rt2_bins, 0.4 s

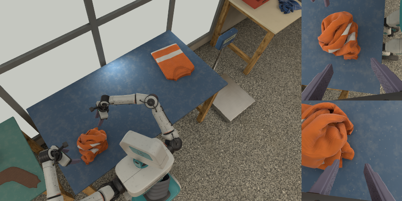R 536 49 122, 10 33 -94, 96 -28 0, 59. L 362 313 259, 8 -33 -94, -97 -23 0, 90. Base. Camera -229 217 1684, 37 -32 -87, -62 -79 3

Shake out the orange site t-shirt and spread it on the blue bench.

0 131 139 98 128 129 128 153 128 128 128 128 128 128 76 128 128 128
